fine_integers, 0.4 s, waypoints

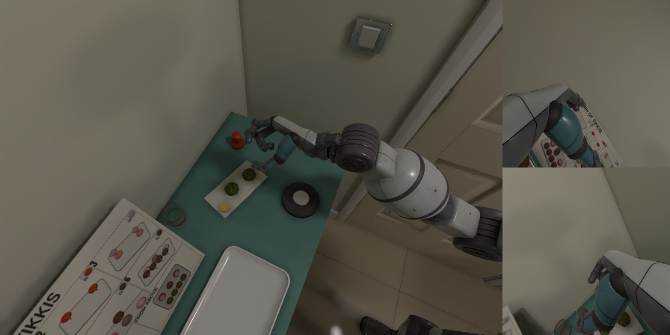R 764 -196 226, 64 63 -45, 71 -70 4, 33, tips 23 21 143, 24 93 137, 8 54 93. L 641 442 250, 60 -79 10, -78 -61 -14, 119, tips 21 13 152, 30 -130 154, 6 -130 154. Base. Camera 578 119 767, 26 -44 -86, -89 -45 -4
76429,-19571,22627,-21954,-9568,-13814,3261,2290,2056,14305,2403,9284,13737,843,5430,9320,64059,44174,25030,15436,-9072,18383,11900,2135,1349,15194,2993,-12956,15361,577,-13006,15449,0,0,0

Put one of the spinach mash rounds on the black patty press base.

79804,-18450,13189,-24021,-9942,-11358,2593,2413,2739,13737,2527,8715,13616,845,5436,9137,64054,44151,25047,15433,-9075,18382,11900,2135,1348,15195,2993,-12955,15362,577,-13005,15449,15,33,0
